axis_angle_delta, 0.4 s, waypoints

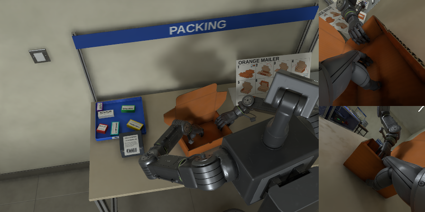R 453 -137 21, 4 33 -94, 0 94 33, 11, tips 13 29 103, 18 53 103, 4 53 105, -10 54 102, -24 72 91. L 462 24 14, 1 0 -100, -20 98 0, 57, tips 12 -7 104, 18 -77 105, 3 -76 105, -11 -75 102, -23 -76 91. Base. Camera -295 492 1327, 61 -22 -76, -40 -92 -5

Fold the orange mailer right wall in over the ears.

right position: -0.1 -0.3 0.2; rotation: 0.39 0.88 -0.26 2.4; gripper: 0.0; thumb: 0.5 3.4 -2.1; index: -0.1 -1.5 -0.5; middle: 0.0 -1.3 -0.5; ring: 0.0 -0.5 -0.2; little: 0.1 -0.7 0.1
left position: 0.0 0.2 -1.3; rotation: 0.33 0.93 -0.14 0.5; gripper: 5.6; thumb: 0.1 0.2 0.1; index: 0.0 0.2 0.0; middle: 0.0 0.3 0.1; ring: 0.0 0.0 0.0; little: 0.0 0.0 0.0
base: 0.0 0.0 0.0
